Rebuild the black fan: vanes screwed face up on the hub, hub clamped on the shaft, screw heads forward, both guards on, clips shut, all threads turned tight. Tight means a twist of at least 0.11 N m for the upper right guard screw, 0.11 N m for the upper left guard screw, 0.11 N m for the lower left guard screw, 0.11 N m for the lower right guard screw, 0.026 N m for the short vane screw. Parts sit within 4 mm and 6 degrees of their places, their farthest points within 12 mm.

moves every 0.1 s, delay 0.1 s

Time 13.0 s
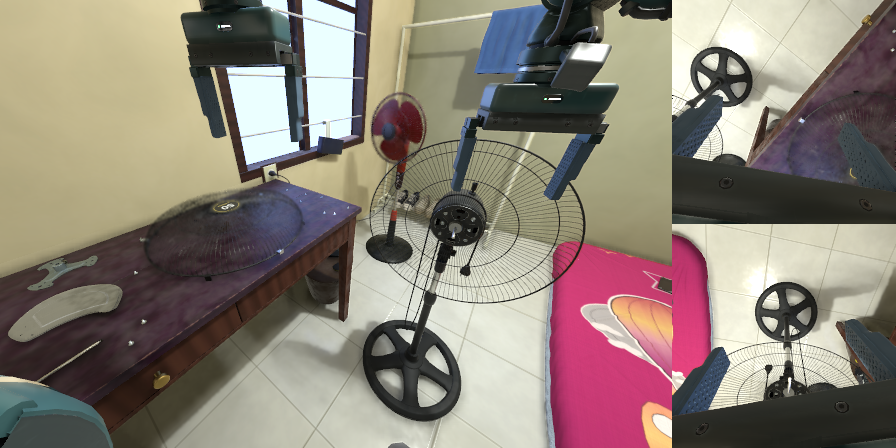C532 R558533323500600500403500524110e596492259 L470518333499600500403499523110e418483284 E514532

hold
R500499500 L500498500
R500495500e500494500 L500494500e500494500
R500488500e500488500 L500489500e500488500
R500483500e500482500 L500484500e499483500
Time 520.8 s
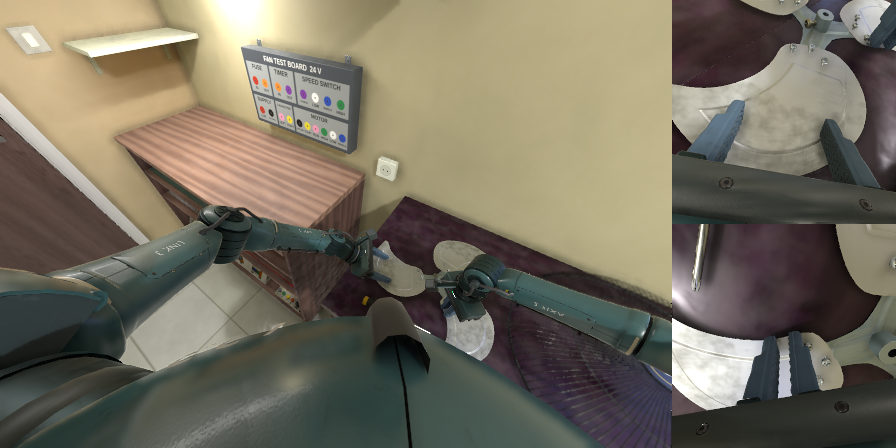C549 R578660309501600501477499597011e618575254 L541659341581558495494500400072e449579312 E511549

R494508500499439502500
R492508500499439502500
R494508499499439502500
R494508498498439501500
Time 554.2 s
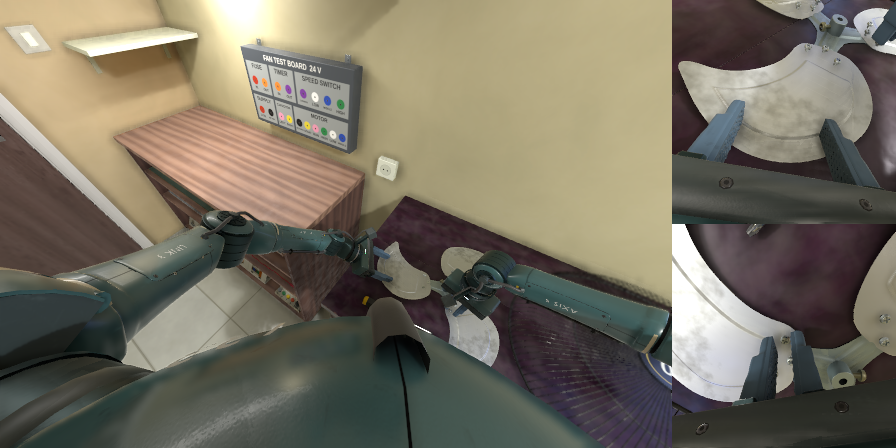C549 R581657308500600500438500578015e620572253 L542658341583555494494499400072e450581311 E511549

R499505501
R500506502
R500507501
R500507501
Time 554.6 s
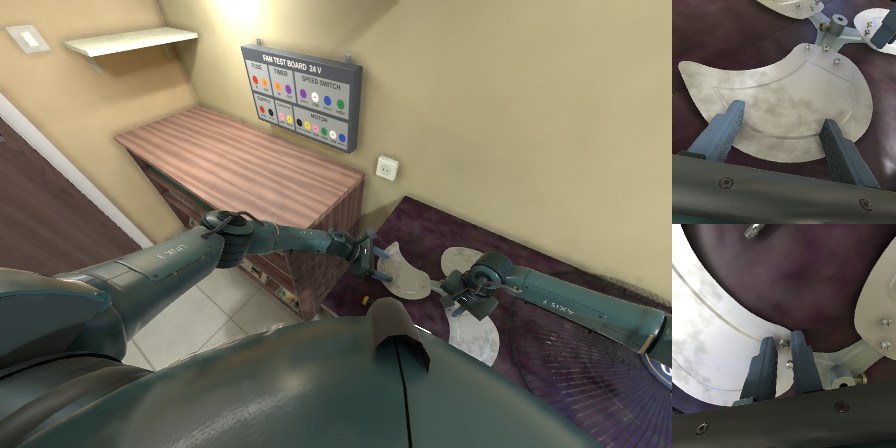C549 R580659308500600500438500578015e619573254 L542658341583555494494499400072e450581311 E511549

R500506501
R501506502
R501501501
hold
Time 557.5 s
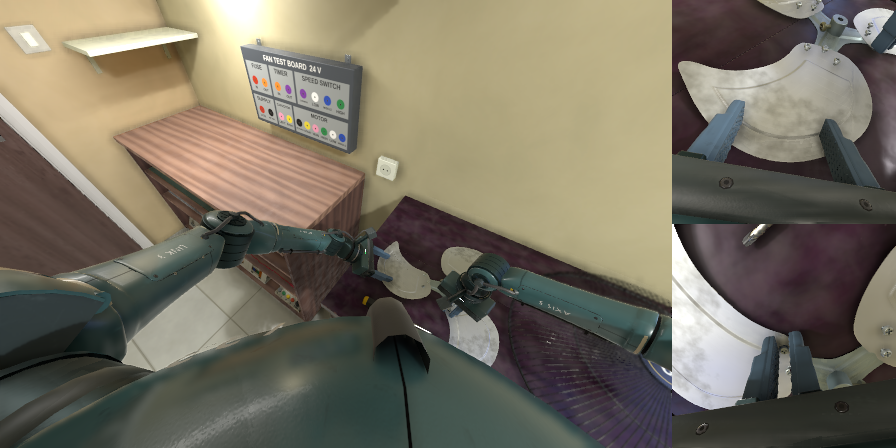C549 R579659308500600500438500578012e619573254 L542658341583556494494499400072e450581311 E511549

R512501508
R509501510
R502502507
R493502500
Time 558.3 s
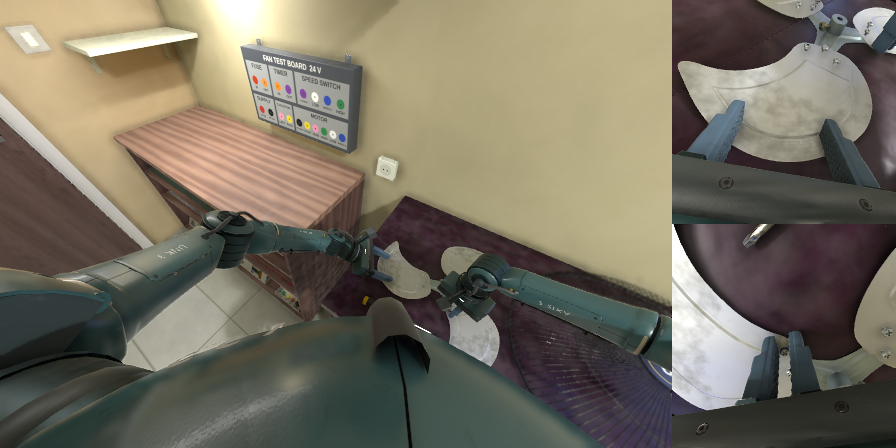C549 R579659308500600500438500578012e619573254 L542658342583556494494499400072e450581311 E511549

R512502509
R509502510
R501502507
R493501500
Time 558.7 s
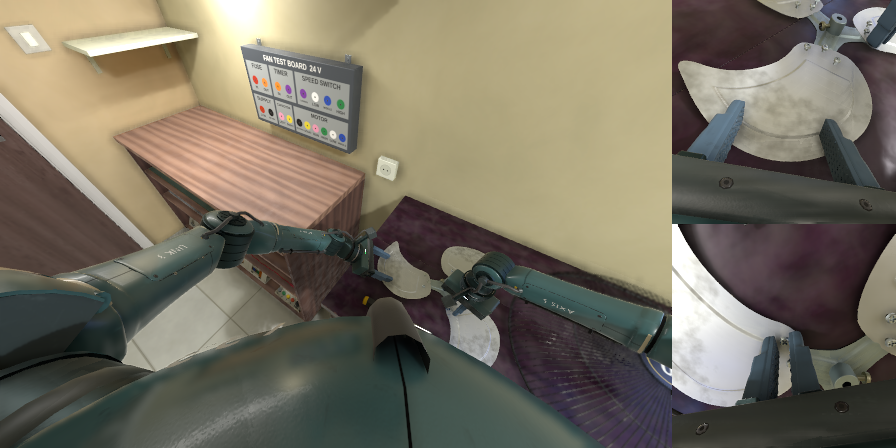C549 R582660310500600500438500578012e619573254 L542658341583556494494499400072e450580311 E511549

R489501494
R491501493
R498501497
R504502502
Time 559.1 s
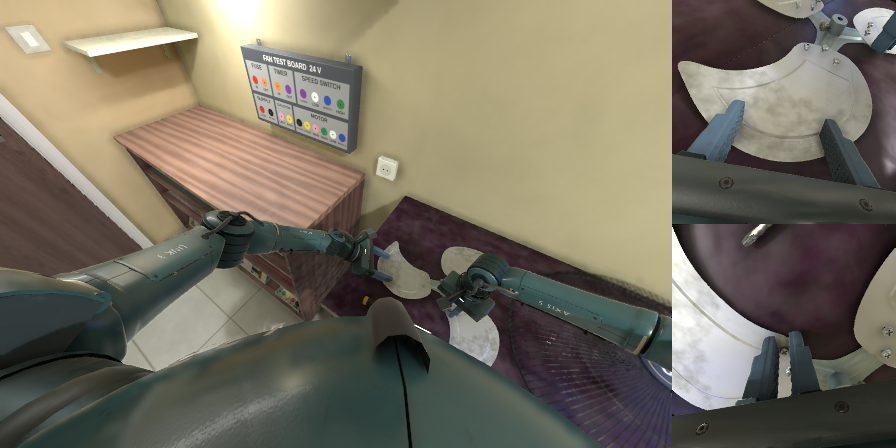C549 R579659308500600500438500578012e619573254 L542658342583556494494499400072e450581311 E511549

R506502505
R505501505
hold
hold
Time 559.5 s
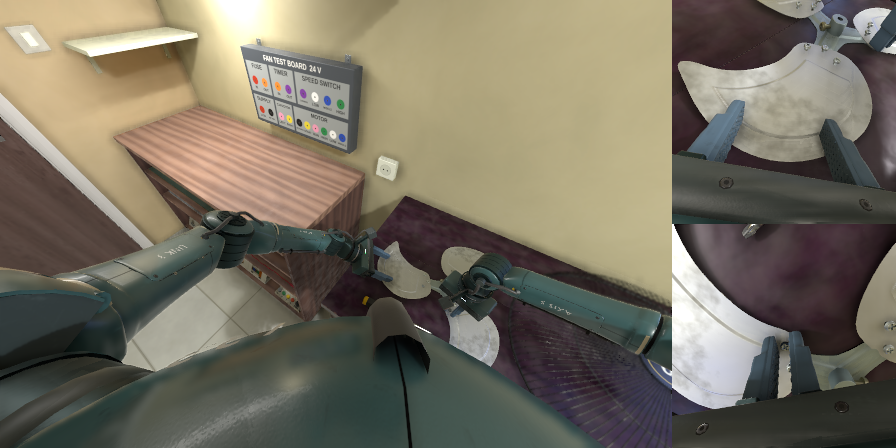C549 R580660308500600500438500578012e619573254 L542658341583556494494499400072e450580311 E511549

hold
R498502499
R496502498
R498502497
R502502499
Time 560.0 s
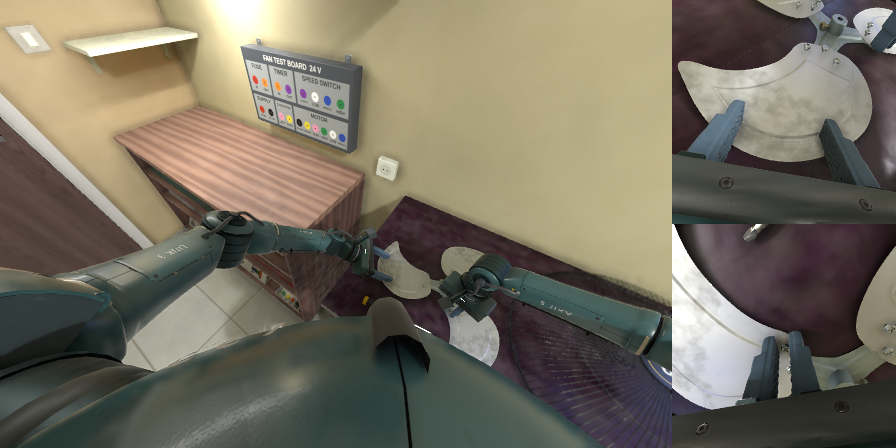C549 R579660308500600500438500578012e619573253 L542658342583556494494499400072e450581311 E511549

R507502504
R512502509
R509502510
R500502507
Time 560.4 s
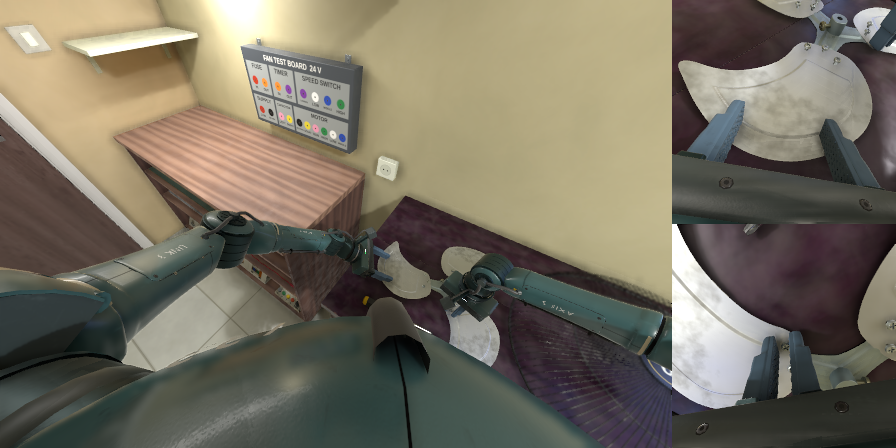C549 R581660309500600500438500578012e619573253 L542658342583555494494499400072e450581311 E511549

R493501501
R489501495
R492502493
R499502495
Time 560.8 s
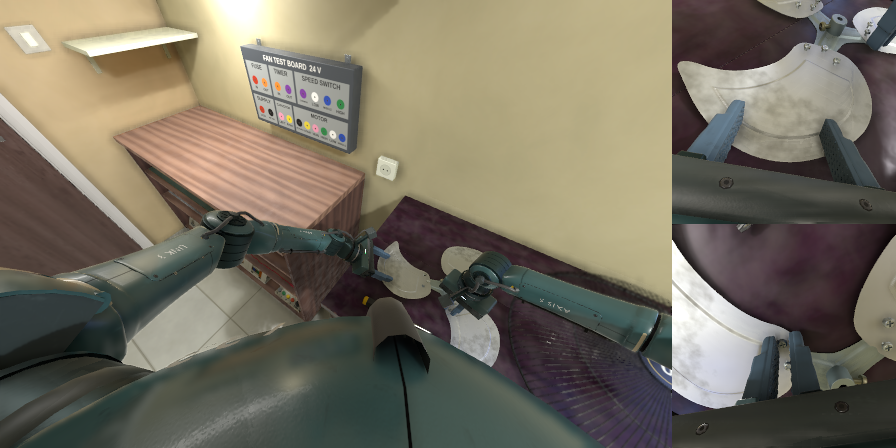C549 R580660309500600500438500578012e619573254 L542658341583556494494499400072e450581311 E511549

R508502502
R512501508
R509501510
R501502507
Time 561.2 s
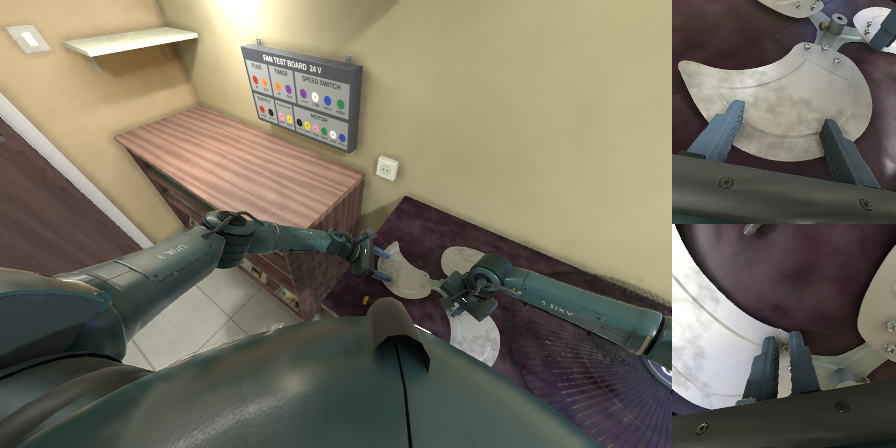C549 R581660308500600500438500578012e619573253 L542658342583556495494499400072e450581311 E511549

R493502500
R489501495
R492501493
R500502496
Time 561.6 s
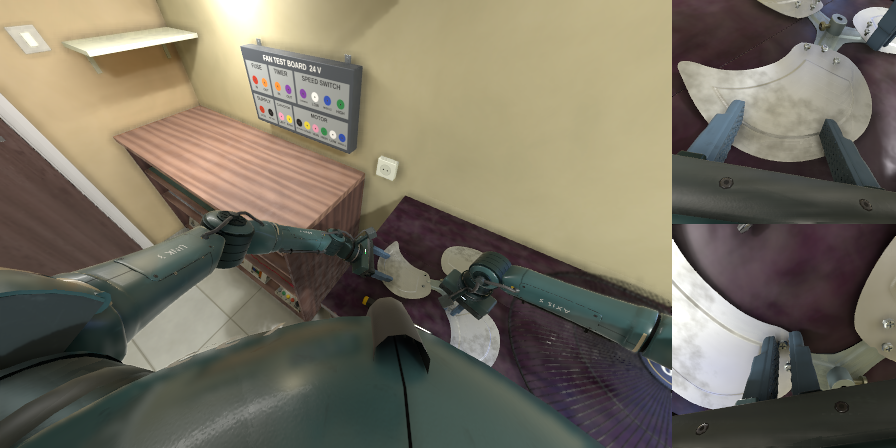C549 R580660309500600500438500578012e619573254 L542658342583556494494499400072e450581311 E511549

R509502502
R512502508
R509502510
R501502507
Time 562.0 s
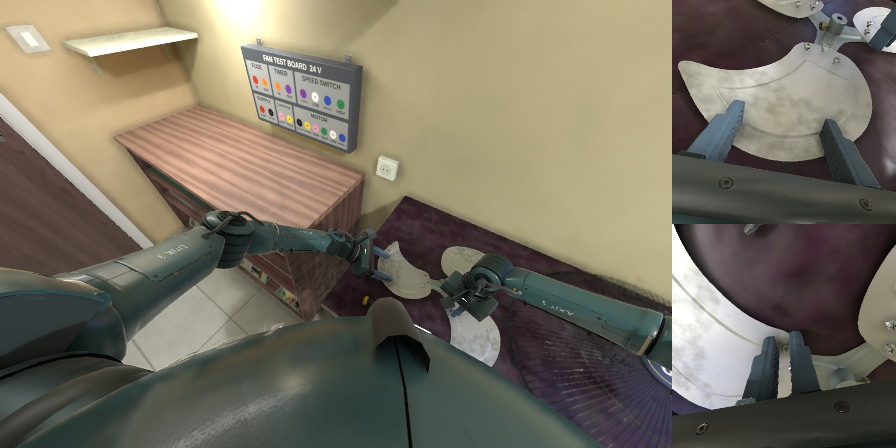C549 R581660309500600500438500578012e619573253 L542658342583556495494499400072e450581311 E511549

R493501501
R489501495
R492502493
R500502495
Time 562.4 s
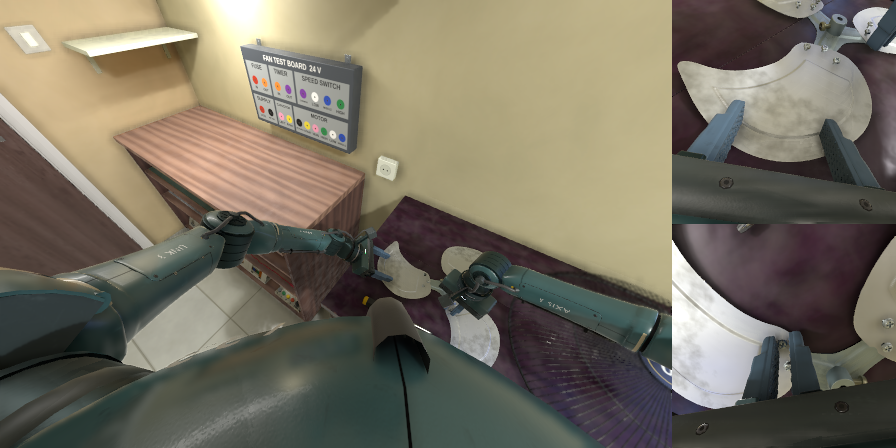C549 R580660309500600500438500578012e619573254 L542658342583556494494499400072e450581311 E511549

R509502502
R512502508
R509501510
R501501507
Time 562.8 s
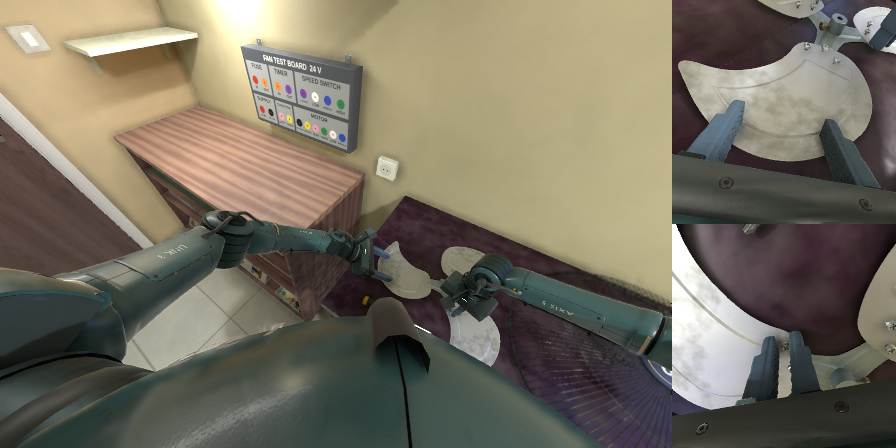C549 R581660309500600500438500578012e619573253 L542658342583556495494499400072e450581311 E511549

R493502500
R489502494
R491502494
R498501497
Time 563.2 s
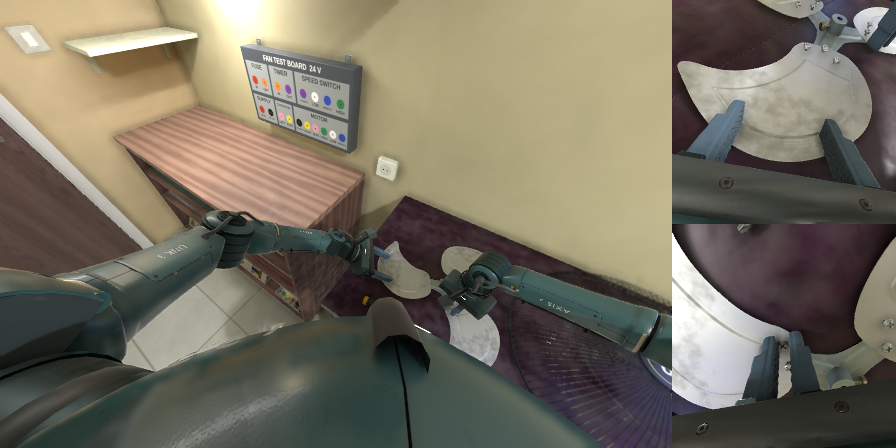C549 R580660309500600500438500579012e619573254 L542658342583556495494499400072e450581311 E511549

R504502502
R506502505
R505501505
hold
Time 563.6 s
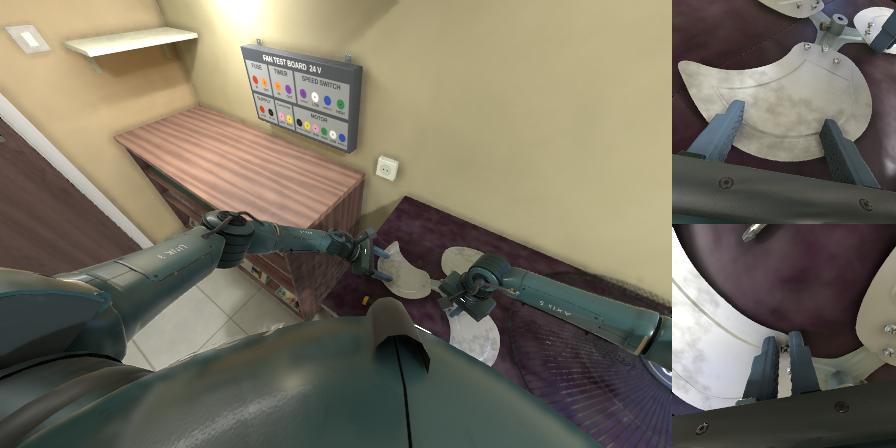C549 R580660309500600500438500578012e619573254 L542658342583556495494499400072e450581311 E511549

hold
hold
hold
R501502501499504500495
R501502501499525500500
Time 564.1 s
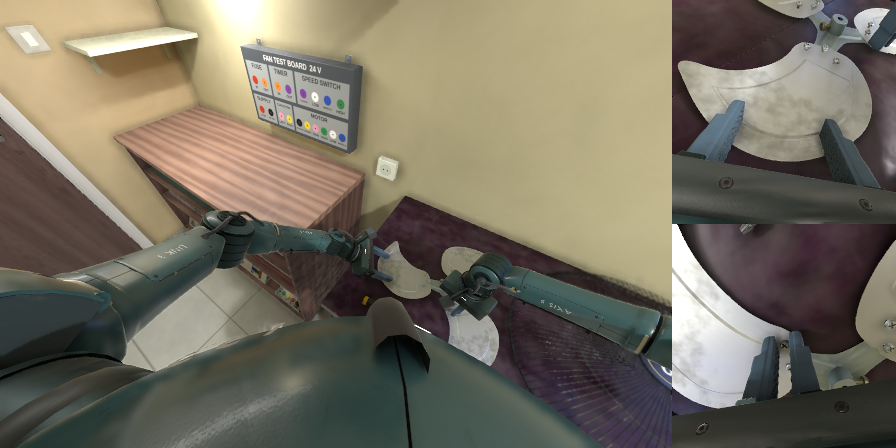C549 R580660309500600500438500579011e619573254 L542658342583556495494499400072e450581311 E511549

R500502501499547500500
R500502501499559500497
R500502501499561500500
R501502501499561500500
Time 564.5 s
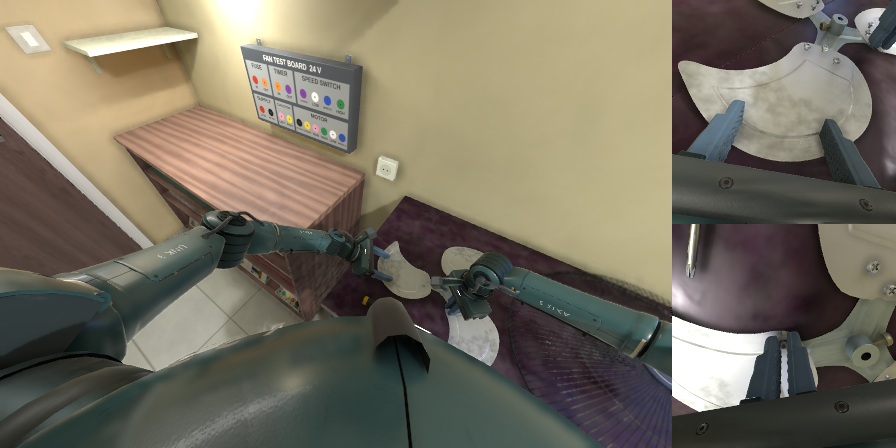C549 R580660309500600500490500599008e618576252 L542658342583556495494499400072e450581311 E511549

R501502501499561500500
R501502501499561500500
R501502501499561500500
R501502501498561500500
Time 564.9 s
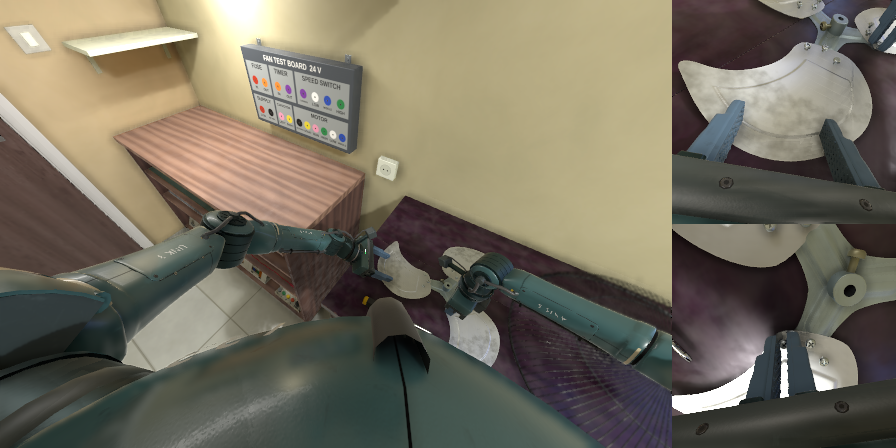C549 R581660309499600500571500571008e617579249 L542658342583556495494499400072e450581311 E511549

R501502501498562500500
R500502501499561500500e496507496
R500502502499561499500
R500502502498561500500
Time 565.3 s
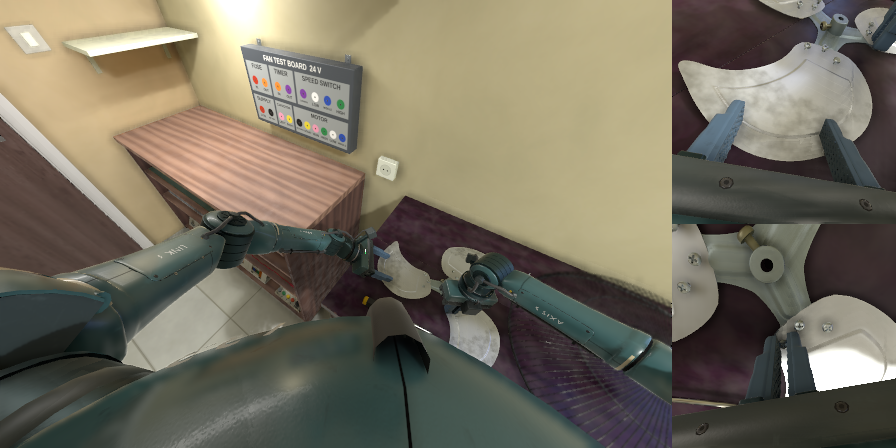C549 R581660309500600500598500479008e616583247 L542659342583556495494499400072e450581311 E511549

R500502502499561500500
R500502502499561500500
R500502502499562500500
R500502502499562500500
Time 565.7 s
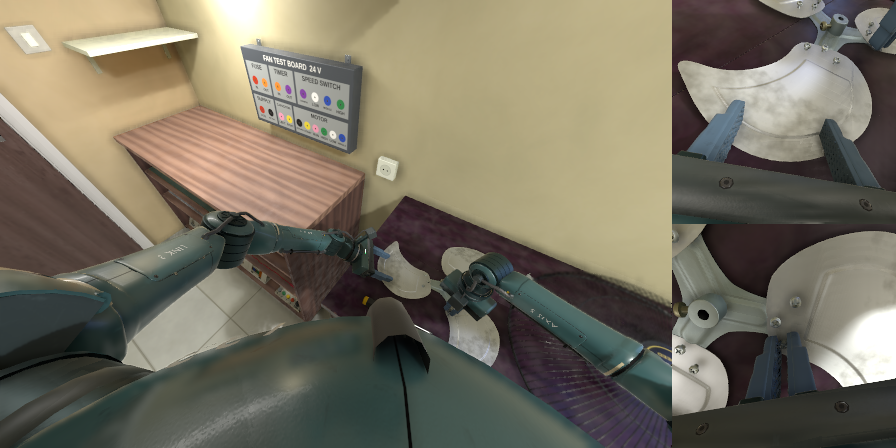C549 R581660309500600499545500411008e613587244 L542659342583556495494499400072e450581311 E511549

R500502502499561500500
R500502502499561500500
R500502502499557500503
R500502502499536500500
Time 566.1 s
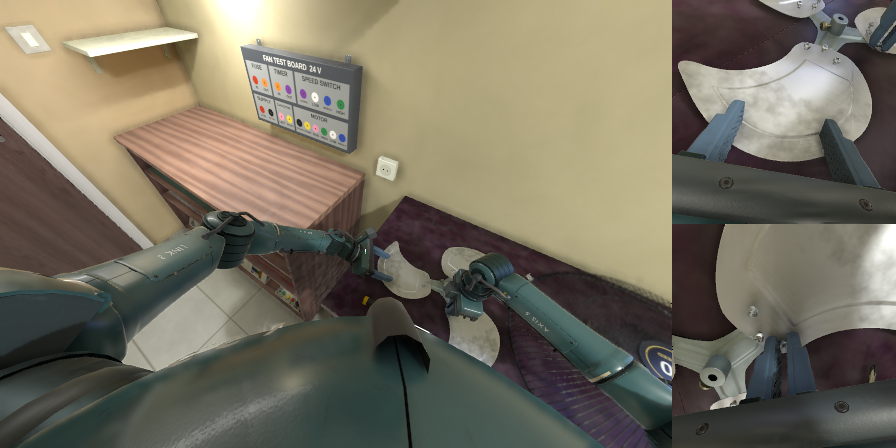C549 R581660309500600499460499409008e609593241 L542659342583556495494499400072e450581311 E511549

R501502501500510500500
R501502500500478500500
R501502501500454500500
R501502502500442501500
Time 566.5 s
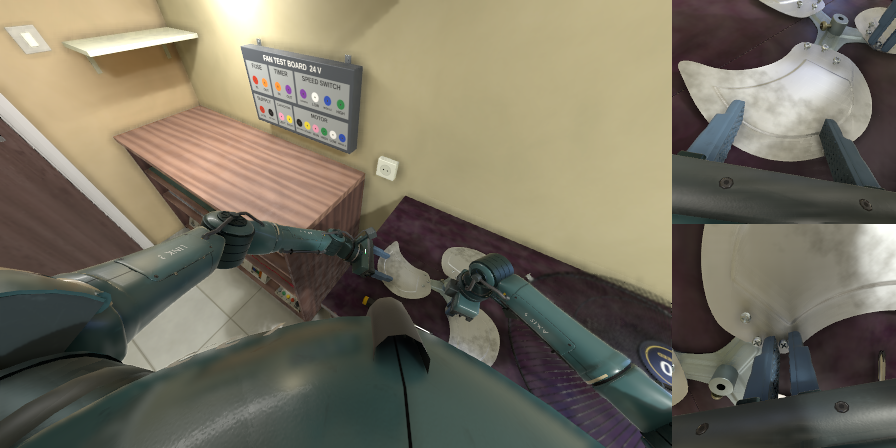C549 R581660309500600500460500408011e608594241 L542659342583556495494499400072e450581311 E511549

R500502502500439501500
R500502501501439501500
R500502501501439501500
R500502502500439501500
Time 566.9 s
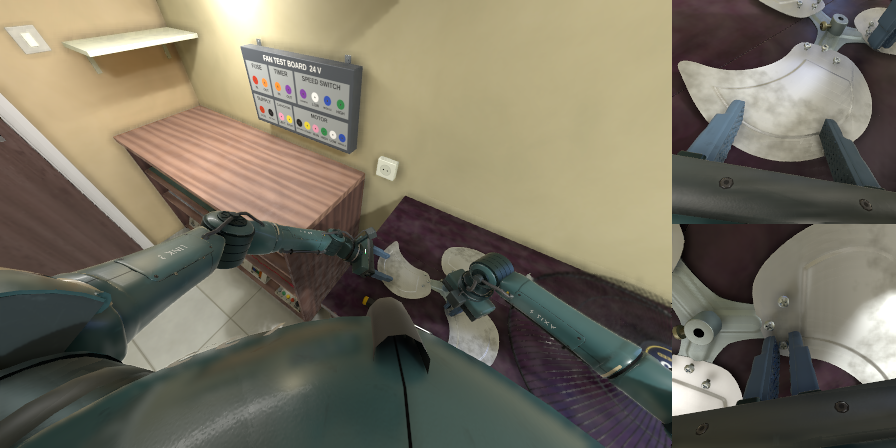C549 R581660309500600500545500411011e612589244 L542659342583556495494499400072e450581311 E511549

R500502502500440500500
R500502502501440500500
R500502502501440501500
R501501502501439501500
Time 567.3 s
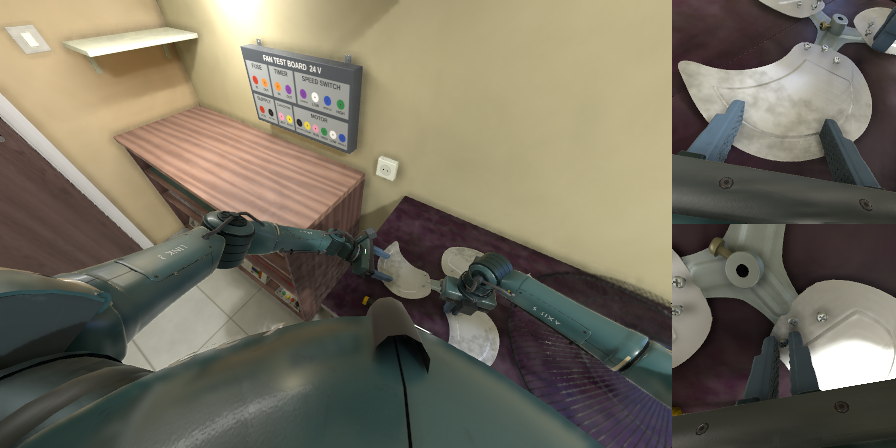C549 R581660309500600499594499467011e615584247 L542659342583555495494499400072e450581311 E511549

R501502502500439501500
R500502502500439501500
R500502501501440501500
R500501501501439501500
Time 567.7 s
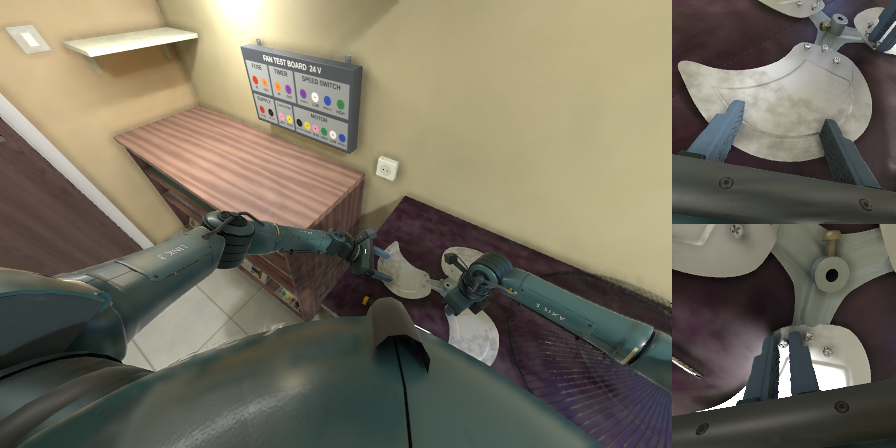C549 R581660309500600499579500561011e617580249 L542659342583555495494499400072e450581311 E511549

R500501501500439501500
R500502502500439501500
R501502501501440500500
R500501501501440500500
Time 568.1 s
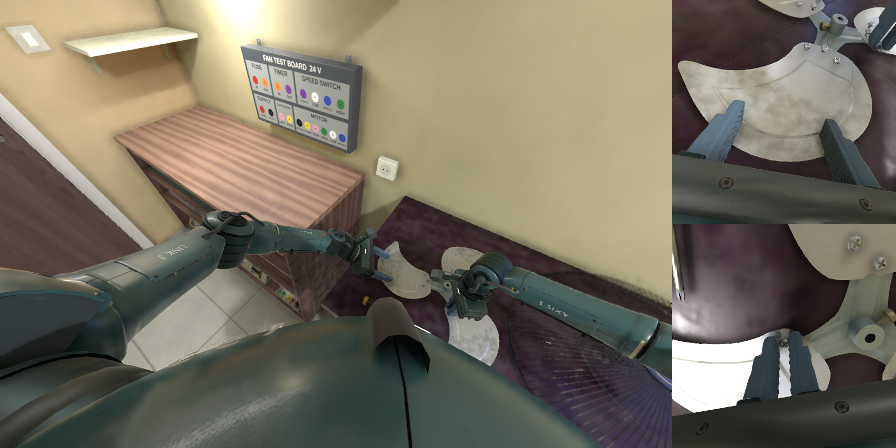C549 R581660309500600500503500600011e618576252 L542659342583555495494499400072e450581311 E511549

R500501501500439501500
R500502501500439501500
R501502502500439500500
R500501501500440500500
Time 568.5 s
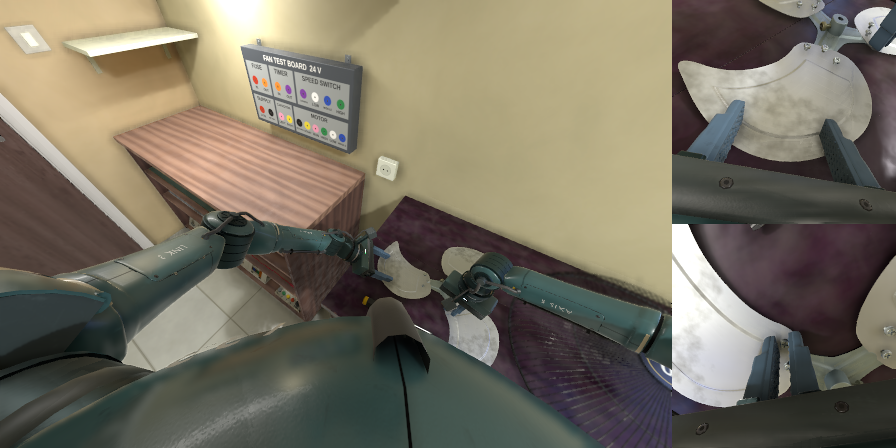C549 R581660309500600500425500566011e619573254 L542659342583555495494499400072e450581311 E511549

R500501501500440501500
R501501501500440501500
R501501501500443500500
R500502502500463500500
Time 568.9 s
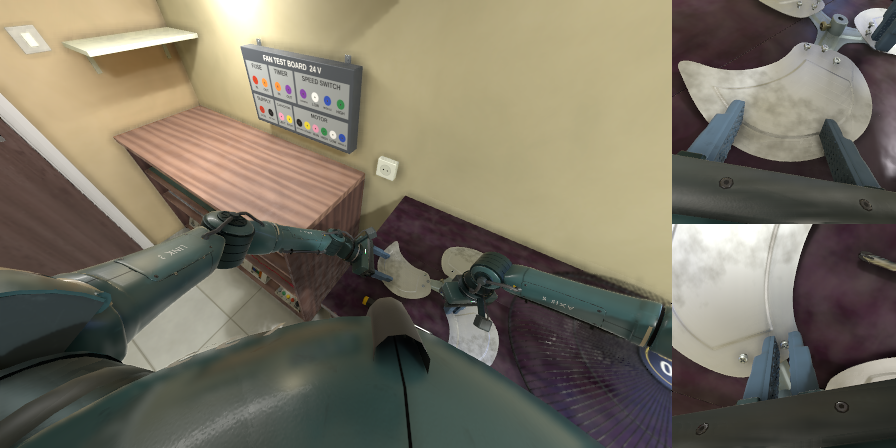C549 R581660309500600499401499485011e620570256 L542659342583556495494499400072e450581311 E511549

R500502502500486500500
hold
hold
hold
R500502502500504500496
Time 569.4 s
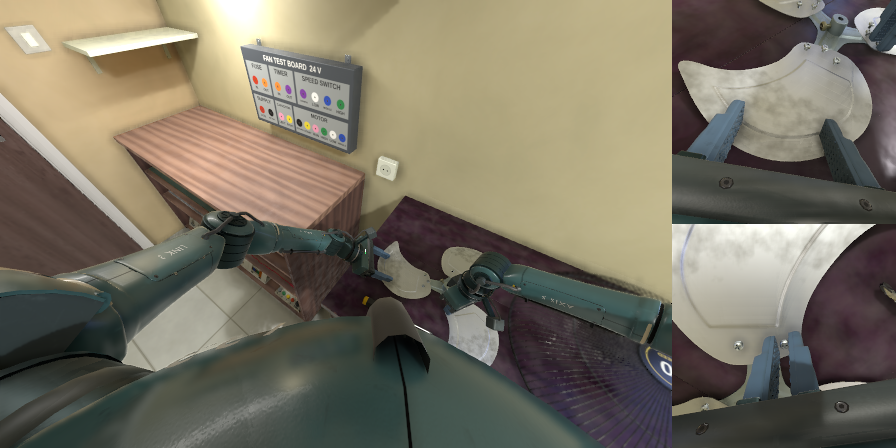C549 R580660309500600500407500464011e620569257 L542659342583556495494499400072e450581311 E511549

R500502502500524500500
R500502501499546500500
R500502501499558500497
R500502501499560500500
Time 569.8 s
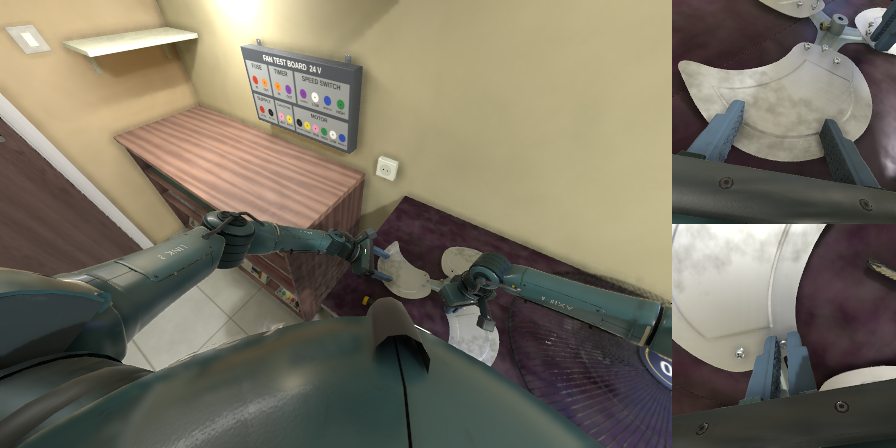C549 R580660309500600500400500496008e619570256 L542659342583555495494499400072e450581311 E511549

R501502502499561500497e499506496
R501502502499560500500
R501502502499560500500
R500502501499561500500
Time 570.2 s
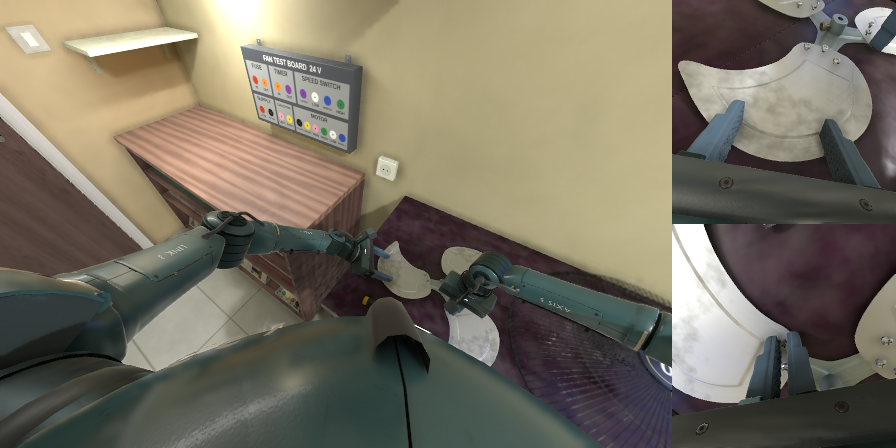C549 R580660309500600499433500574008e619573254 L542658342583555495494499400072e450581311 E511549

R500502501499561500500
R500502501499560500500
R500502501499560500500
R500502502499560500500
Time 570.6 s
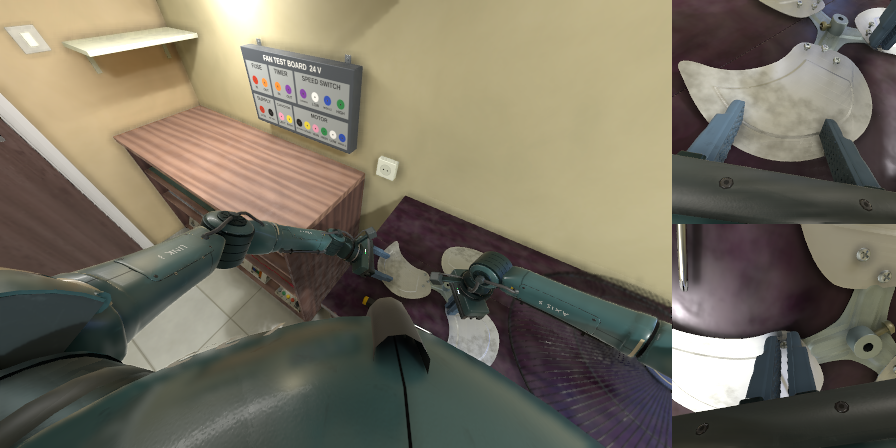C549 R580660309500600499514501599008e618576252 L542658342583555495494499400072e450581311 E511549

R501502502499560500500
R501502502499560500500
R501502501499561500500
R500502501499561500500
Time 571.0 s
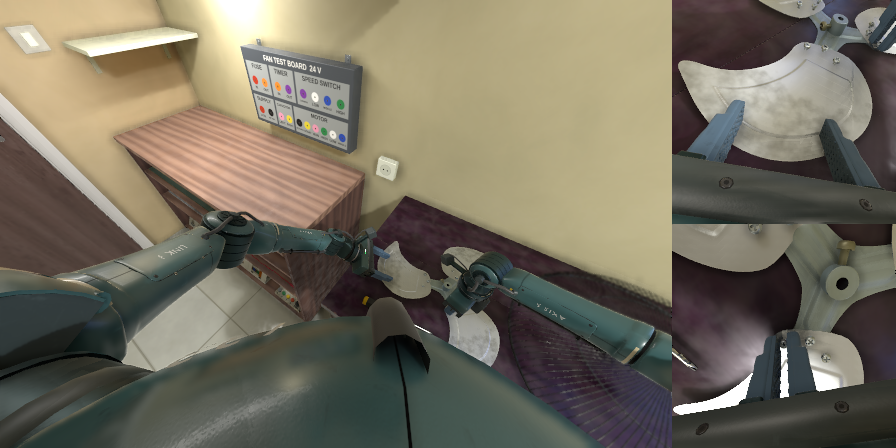C549 R580660309499600500578501562008e617580249 L542658342583556495494499400072e450581311 E511549

R500502501499560500500
R500502501499560500500
R500502502498560500500
R501502502498560500500e495508496
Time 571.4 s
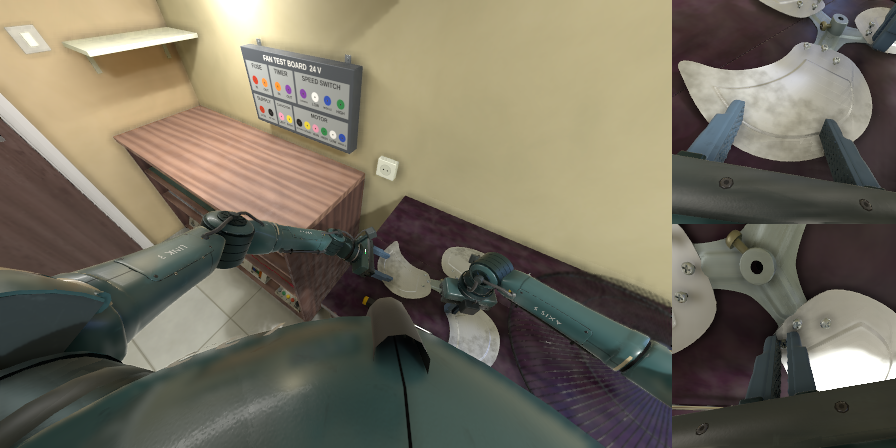C549 R580660309500600500595500469008e615584246 L542658342583556495494499400072e450581311 E511549

R501502502499560500500
R501502502499561500500
R500502502499561500500
R500502501499560500500
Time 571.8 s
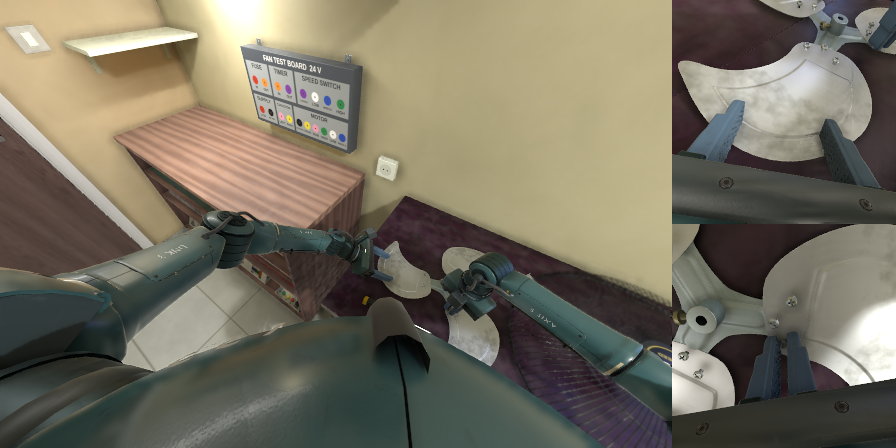C549 R580660309500600500537500407008e612588244 L542658342583555495494499400072e450581311 E511549

R500502501499560500500
R500502502499557500503
R500502502499536500500
R501502501499510500500
